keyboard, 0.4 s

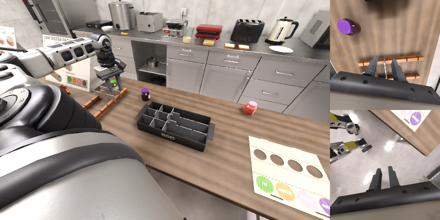R 394 274 -131, 0 100 0, 91 0 42, 19. L -247 352 523, 0 100 -1, -66 0 -75, 37. Base. Head 48 44. Camera 1336, 0 69 72, 100 0 0

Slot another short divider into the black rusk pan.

L> a59 f11 w31 q16
